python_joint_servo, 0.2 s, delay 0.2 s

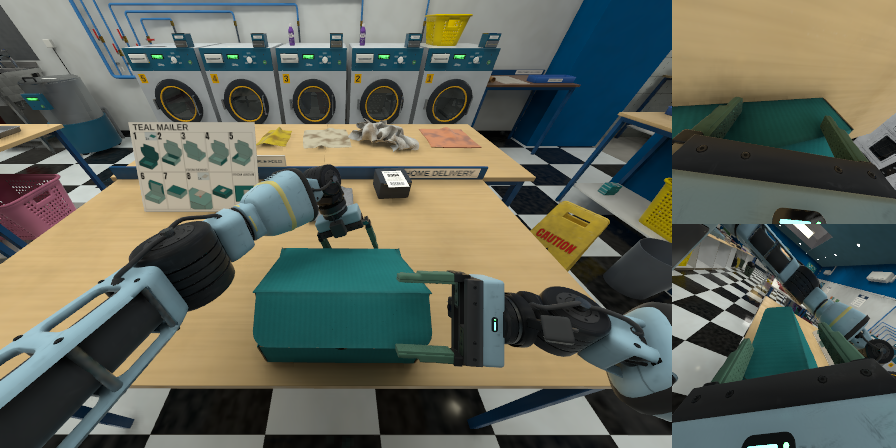R joints 60 71 -56 135 -23 27 -138, 341 -99 206, 6 100 -2, 69 -3 72, 91. L joints 103 -3 -78 37 -80 84 -147, 590 -48 55, -24 -39 -89, -2 -91 41, 110. Torso joints 419. Base. Head 0 42. Camera 191 0 513, 74 0 -67, 0 -100 0
right.servo_j([1.054, 1.231, -0.975, 2.357, -0.404, 0.476, -2.411])
right.gripper.move(0.091)
left.servo_j([1.790, -0.057, -1.361, 0.637, -1.404, 1.470, -2.572])
left.gripper.move(0.110)
torso.move(0.419)
base.move(0.000, 0.000, 0.000)
head.move(-0.001, 0.734)

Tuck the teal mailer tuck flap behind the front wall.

right.servo_j([1.050, 1.223, -0.976, 2.344, -0.408, 0.481, -2.417])
left.servo_j([1.790, -0.058, -1.361, 0.635, -1.403, 1.470, -2.573])
